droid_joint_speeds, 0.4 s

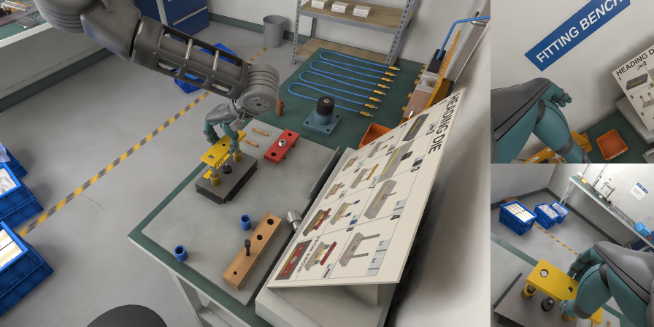R joints -2 69 -39 110 -105 92 33, 209 -392 142, 0 2 -100, -100 3 0, 38, tips 15 20 124, 24 73 125, 7 73 125, -10 43 56. L joints 92 16 -85 112 56 -97 93, 456 -57 496, 0 0 -100, -100 0 0, 96, tips 15 12 123, 21 -106 124, 4 -106 125, -13 -107 122. Torso joints 628. Camera 571 -803 658, -39 55 -74, 83 56 -3

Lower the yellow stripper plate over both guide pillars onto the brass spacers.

[0.00, -0.03, -0.02, -0.04, -0.03, -0.01, -0.02, 0.75, 0.005, 0.001, 0.001, 0.002, 0.002, 0.002, -0.004, -0.001, 0.001, 0.000, 0.002, 0.000, 0.00, 0.00, 0.00, 0.00, 0.00, 0.00, 0.00, 0.00, 0.000, 0.000, 0.000, 0.000, 0.000, 0.000, 0.000, 0.000, 0.000, 0.000, 0.000, 0.000, 0.000]
